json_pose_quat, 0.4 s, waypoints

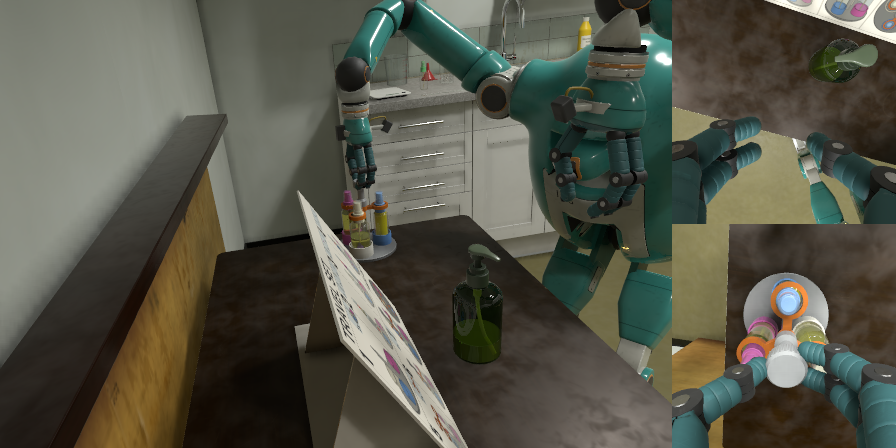R 404 -396 172, 2 -2 -100, 36 93 -1, 21, tips 0 -20 144, 12 19 145, -12 20 145. L 512 149 280, 9 -8 -99, -33 -94 5, 35, tips 0 27 145, 12 -26 146, -12 -25 146. Base. Camera 1116 398 527, -57 -72 -39, -75 65 -11
{"right": {"position": [0.404, -0.396, 0.172], "rotation": [0.010, 0.180, 0.984, -0.007], "gripper": 0.021, "thumb": [0.000, -0.020, 0.144], "index": [0.012, 0.019, 0.145], "middle": [-0.012, 0.020, 0.145]}, "left": {"position": [0.512, 0.149, 0.280], "rotation": [0.033, 0.985, -0.164, 0.049], "gripper": 0.035, "thumb": [0.000, 0.027, 0.145], "index": [0.012, -0.026, 0.146], "middle": [-0.012, -0.025, 0.146]}, "base": [0.000, 0.000, 0.000]}

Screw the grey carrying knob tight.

{"right": {"position": [0.405, -0.395, 0.172], "gripper": 0.006, "thumb": [0.000, 0.010, 0.129], "index": [0.012, -0.004, 0.136], "middle": [-0.012, -0.004, 0.135]}, "left": {"position": [0.513, 0.149, 0.280], "gripper": 0.036, "index": [0.012, -0.027, 0.146], "middle": [-0.012, -0.026, 0.146]}}
